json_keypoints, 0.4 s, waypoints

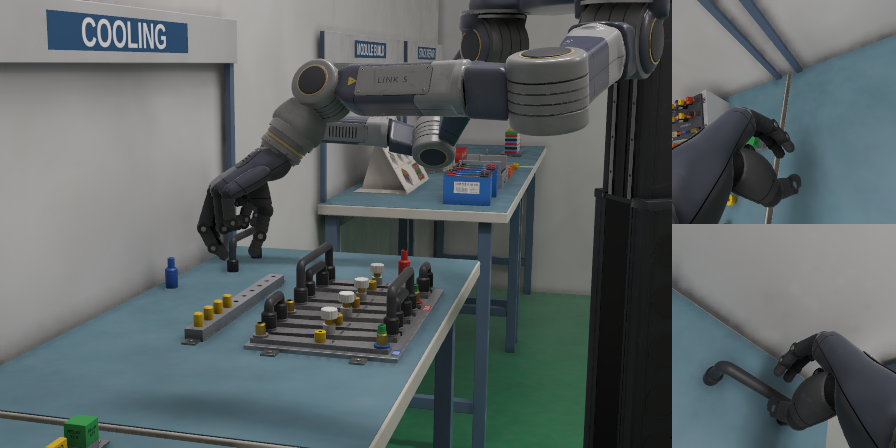R 499 -585 99, 0 0 -100, 87 -50 0, 26, tips 15 26 125, 24 67 125, 7 68 126, -10 40 66, -21 39 59. L 622 186 198, 0 0 -100, -100 1 0, 26, tips 15 -26 124, 24 -67 126, 7 -68 126, -9 -40 65, -22 -38 59. Base. Camera 788 1361 440, -24 -95 -18, -97 25 0
{"right": {"points": [498.4, -585.0, 219.4, 478.9, -573.2, 99.3, 518.9, -596.4, 99.4], "thumb": [14.7, 26.3, 124.6], "index": [23.9, 67.1, 125.3], "middle": [6.6, 67.8, 125.6], "ring": [-9.6, 39.9, 66.0], "little": [-21.1, 39.1, 59.5]}, "left": {"points": [621.8, 185.4, 317.7, 599.1, 186.2, 197.6, 645.4, 185.8, 197.7], "thumb": [15.1, -25.9, 124.4], "index": [24.0, -67.0, 125.7], "middle": [6.8, -67.5, 125.5], "ring": [-9.5, -39.9, 65.4], "little": [-21.5, -38.5, 59.2]}, "base": [0.0, 0.0, 0.000]}

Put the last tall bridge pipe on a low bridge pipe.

{"right": {"points": [498.4, -584.8, 191.3, 478.6, -572.5, 71.3, 518.6, -596.2, 71.3], "thumb": [14.9, 26.5, 124.6], "index": [23.8, 66.6, 125.3], "middle": [6.6, 68.1, 125.6], "ring": [-9.6, 40.2, 65.5], "little": [-20.9, 39.1, 59.4]}, "left": {"points": [622.0, 185.2, 317.6, 598.7, 186.0, 197.5, 646.0, 185.6, 197.7], "thumb": [15.3, -26.7, 124.4], "middle": [6.8, -67.6, 125.5], "ring": [-9.5, -39.9, 65.2], "little": [-21.2, -38.4, 58.7]}}
